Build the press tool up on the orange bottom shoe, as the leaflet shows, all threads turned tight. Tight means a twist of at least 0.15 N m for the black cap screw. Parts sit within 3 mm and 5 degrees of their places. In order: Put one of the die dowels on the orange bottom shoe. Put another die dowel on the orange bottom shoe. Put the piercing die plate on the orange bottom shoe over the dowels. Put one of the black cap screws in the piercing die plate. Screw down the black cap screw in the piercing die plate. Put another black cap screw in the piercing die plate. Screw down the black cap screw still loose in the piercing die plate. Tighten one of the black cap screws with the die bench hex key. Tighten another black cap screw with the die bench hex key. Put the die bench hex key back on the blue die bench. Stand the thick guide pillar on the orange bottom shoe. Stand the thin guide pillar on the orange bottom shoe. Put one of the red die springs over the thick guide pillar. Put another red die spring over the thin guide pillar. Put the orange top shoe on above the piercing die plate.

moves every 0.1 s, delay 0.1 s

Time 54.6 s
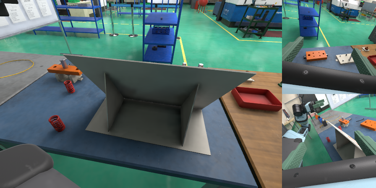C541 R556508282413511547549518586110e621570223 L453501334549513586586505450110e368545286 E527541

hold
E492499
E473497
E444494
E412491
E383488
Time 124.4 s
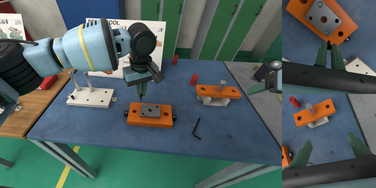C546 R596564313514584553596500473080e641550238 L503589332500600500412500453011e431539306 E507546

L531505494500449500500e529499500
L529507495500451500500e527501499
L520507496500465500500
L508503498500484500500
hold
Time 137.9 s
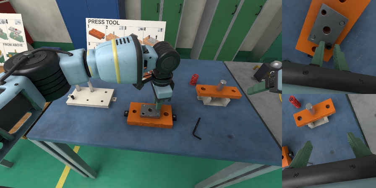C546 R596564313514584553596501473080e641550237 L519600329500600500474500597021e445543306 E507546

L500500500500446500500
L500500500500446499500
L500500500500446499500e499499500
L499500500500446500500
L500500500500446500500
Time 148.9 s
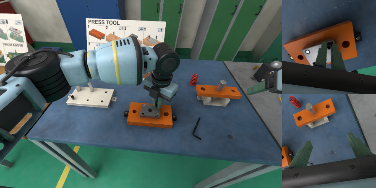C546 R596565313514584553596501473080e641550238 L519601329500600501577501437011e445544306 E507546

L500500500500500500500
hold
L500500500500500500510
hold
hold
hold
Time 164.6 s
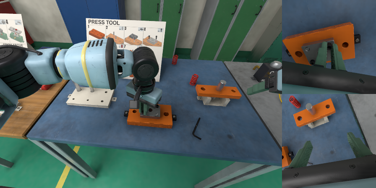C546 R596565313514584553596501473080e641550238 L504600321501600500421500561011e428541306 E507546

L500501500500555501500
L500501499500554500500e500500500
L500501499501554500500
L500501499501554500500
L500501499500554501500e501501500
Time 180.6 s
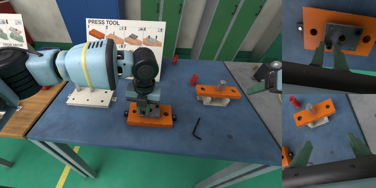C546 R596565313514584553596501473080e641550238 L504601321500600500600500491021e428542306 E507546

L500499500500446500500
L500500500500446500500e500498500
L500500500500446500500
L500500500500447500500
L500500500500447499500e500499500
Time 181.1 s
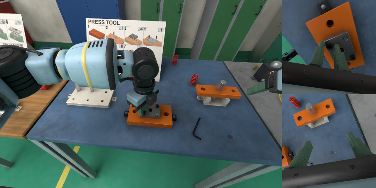C546 R596565313514584553596501473080e641550238 L504601321500600500561500580021e429541306 E507546

L500500500500446499500
L500500500500446500500
L500501500499446500500e500499500
L501500500499446499500
L500499500500446500500
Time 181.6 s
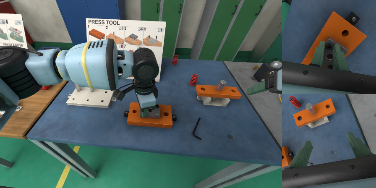C546 R596565313514584553596500473080e641550237 L504601320500600500466500594021e429541306 E507546

L499500500500446500500e500499500
L500500500500446499500
L500500500499446499500
L500500500499446500500e501498500
L500500500500446500500
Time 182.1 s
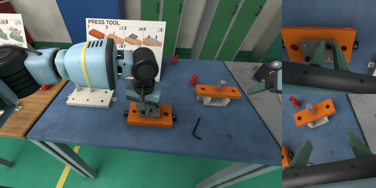C546 R596564313514584553596501473080e641550238 L504601320501600501405500531021e428541306 E507546

L501500500500446500500
L500501500499446499500e500499500
L500500500500446499500
L500499500500446500500
L500500500500450500479
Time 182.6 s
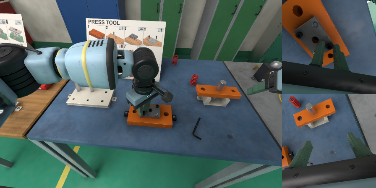C546 R596565313514584553596501473080e641550237 L504601321501600500423500436021e428540306 E507546

L500500500500468500500e500498500
hold
hold
L500500500500504500500
L500500500500522500500
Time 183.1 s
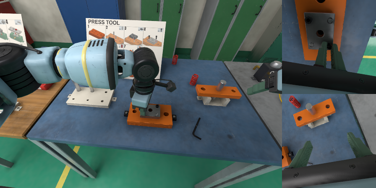C546 R596565313514584553596501473080e641550237 L504601320500600500471500404011e429540306 E507546

L500500500500542500500
L500500500500552500500e500500500
L500500500500554500500
L500500500500554500500
L500500500501555500500e500500500
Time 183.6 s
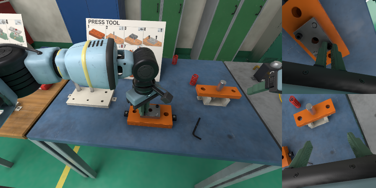C546 R596564313514584553596501473080e641550238 L504601320501600500415500447011e428540306 E507546

L500500500501554500500
L500500500501554501500
L500500500500554501500e500500500
L500500500500554500500
L500500500500554500500
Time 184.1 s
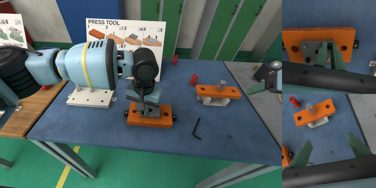C546 R596565313514584553596501473080e641550237 L504601320500600500410500544011e428541306 E507546

L501500500501554500500e500499500
L501500500501554500500
L501500500500554501500
L501500500500554501500e501499500
L501500500501554500500
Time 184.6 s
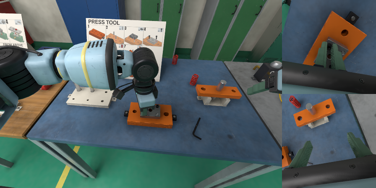C546 R596564313514584553596500473080e641550237 L504601321500600500489500599011e429541306 E507546

L501500500501554500500
L501500500500554500500e500500500
L501500499500554500500
L501500499500554500500
L501500499500554500500e500500500
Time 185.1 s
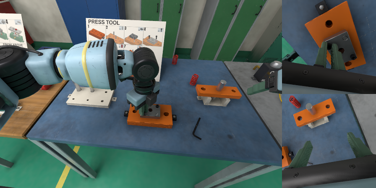C546 R596564313514584553596500473080e641550237 L504601321500600500578500562011e429541306 E507546

L500500499500554500500
L500500499500554500500
L500500499500554500500e500499500
L500500499500554500500
L500501499500551500500
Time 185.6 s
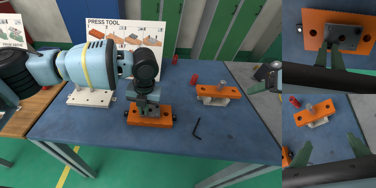C546 R596564313514584553596501473080e641550237 L504601321500600500595500467011e428541305 E507546

L500500499500532500500
L500500499500511500500
hold
hold
L500500499500500500510
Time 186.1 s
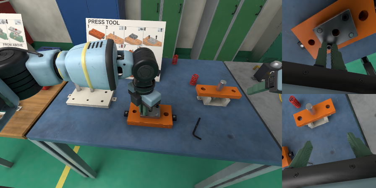C546 R596564313514584553596501473080e641550237 L504601321501600500568500427011e428542305 E507546

hold
hold
hold
L500501501500488500500
L500500501500466500500e501497500
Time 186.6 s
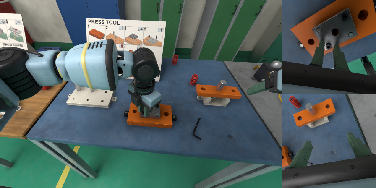C546 R596564313514584553596501473080e641550237 L505601320501600500570500428021e428542306 E507546

L500500500499451500500
L500500500499447500500
L500501500500446500500e500499500
L500500500500446500500
L500499500500446500500
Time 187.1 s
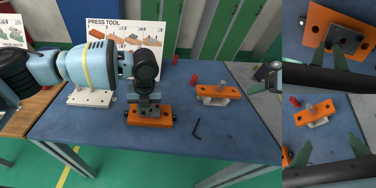C546 R596565313514584553596500473080e641550237 L504601321500600500599500511021e429542306 E507546

L500500500500446500500e500498500
L500500500500446499500
L500500500500446499500
L500500500499446500500e500499500
L500500500499446500500
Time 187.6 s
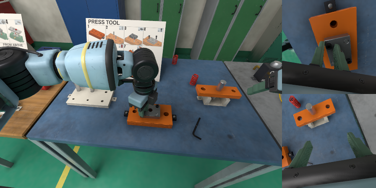C546 R596564313514584553596501473080e641550238 L504601321501600501553499585021e428542306 E507546

L500500500500446500500
L500500500500446500500e500498500
L500500500500446499500
L500500500500446499500
L500500500499446500500e501500500
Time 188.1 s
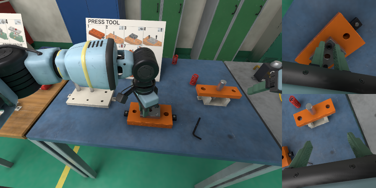C546 R596564313514584553596501473080e641550238 L504601320501600501448500585021e428541306 E507546

L500500500499446500500
L500500500500446500500e500497500
L500501500500446499500
L500499500500446499500
L500499500499446500500e501498500
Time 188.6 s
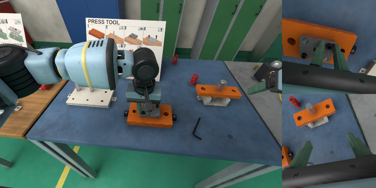C546 R596564313514584553596501473080e641550238 L505601320501600501400501501021e429540306 E507546

L500500500499446500500
L500500500500446499500
L500501500500447499500e499499500
L500500500500446500500
L500500500500458500479
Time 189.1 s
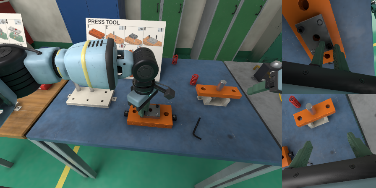C546 R596564313514584553596500473080e641550237 L504601320501600500445501416021e428540305 E507546

L500500500500479500500
hold
hold
L500500500500513500500
L500500500500535500500e501499500
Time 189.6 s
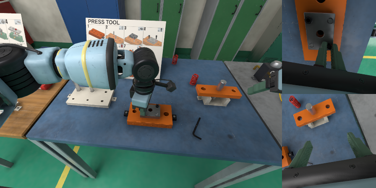C546 R596564313514584553596501473080e641550238 L504601320500600500469500405011e429540306 E507546

L500500500500550500500
L500500500500555500500
L500500500500556500500e500500500
L500500500501556500500
L500500500501556501500
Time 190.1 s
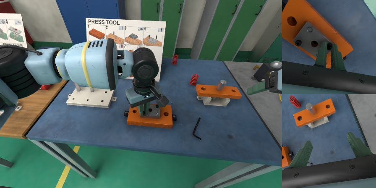C546 R596564313514584553596501473080e641550238 L504601320501600500409500459011e428541306 E507546

L500500500501556501500e501499500
L500500500500556500500
L500500500500556500500
L500500500500556500500e500500500
L501500500500556500500
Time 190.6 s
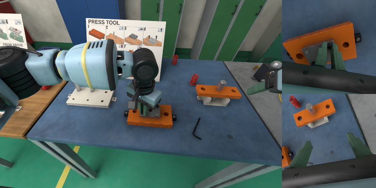C546 R596564313514584553596500473080e641550237 L504601320501600500425500566011e428541306 E507546

L501500500501556500500
L501500500501556500500e500499500
L501500500500556500500
L501500500500556501500
L501500500501556500500e500500500
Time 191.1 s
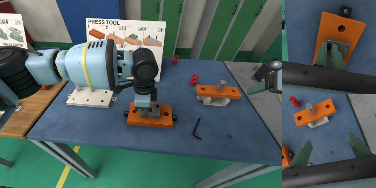C546 R596565313514584553596500473080e641550238 L504601321500600500520500598011e428541306 E507546

L501500500501556500500
L501500499501556500500
L501500499500556500500e500499500
L501500499500549500500
L500500499500535500500
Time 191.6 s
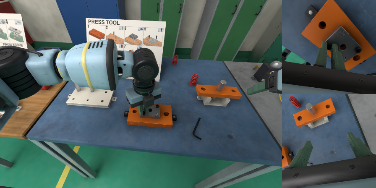C546 R596564313514584553596500473080e641550237 L504601321500600500594500534011e429541305 E507546

L500500499500525500500
L500500499500522500500
L500500499500522500500
L500500500500522500500
L500500500500517500500e500497500
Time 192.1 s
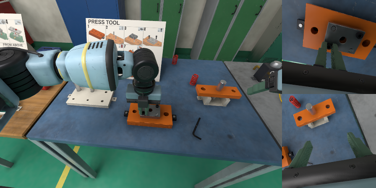C546 R596564313514584553596501473080e641550237 L504601320500600500599500488011e428542306 E507546

L500500500500509500500
hold
hold
L500500500500500500516
hold
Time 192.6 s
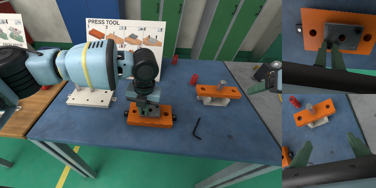C546 R596564313514584553596501473080e641550237 L504601320500600500597500476012e428541306 E507546

hold
hold
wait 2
R486507500500503499500 L487487502504498499500
R471515499501506499460 L473475505508496498500
R463523499502508500460 L463470507509495498500
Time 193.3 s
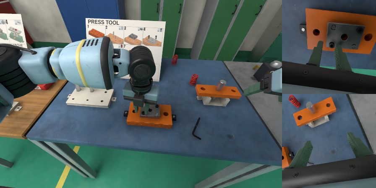C546 R591567313516584552596500471080e639550240 L500597321501600504598500478028e426540305 E507546

R464530499501509500460e482514530 L459473507509495498500
R466534498501508500465e482507528 L458475507510495498500
R466534498501508500500e482499528 L457476508510495499500
R467535498501508499500e479495530 L455476507510496499500
R468536499501508499500e477494531 L454477507510496499500
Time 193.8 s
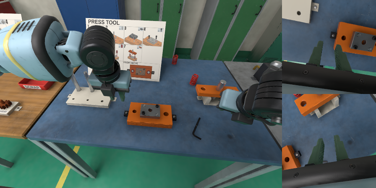C546 R573583312525582551590501456024e630555255 L479583325503597523599500487028e403533298 E507546

R469538498501509500500e474494531 L455478507510495499500
R471537498501509500500e472494530 L455478508510495500500
R477532498501507500500e473493525 L455478508509495500500
R484526499501505500500e480499517 L454479507509495500500
R491515499e490502508 L453481507510495500500
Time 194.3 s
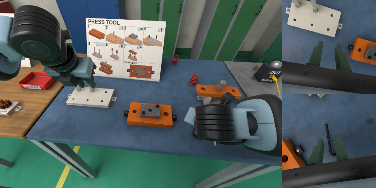C546 R559601312533581549583501444024e616552271 L456572329502592539600500494028e382530283 E507546

R497506499 L455482507510495500500
L461487506509496500500
L470495505507497501500
L483498503
L495499501501499500500
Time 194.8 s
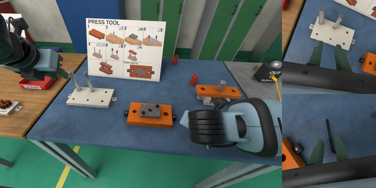C546 R557605312534580549582501442024e614553273 L434565332498584554600500503028e368533267 E507546

L500500500
hold
R500501500
R500508500500501500500
R501515499
R500515499
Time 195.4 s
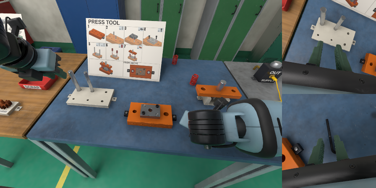C546 R557606312534581549581501442024e614554273 L433565332498584555600500503028e367533266 E507546

R500510500
R500505500
hold
hold
R500500500499500499476
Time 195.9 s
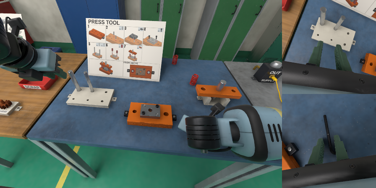C546 R557611311534580549581501442024e613556273 L433565332498584555600500503028e367533266 E507546

hold
R500500500500500500500
hold
hold
hold
R500491500
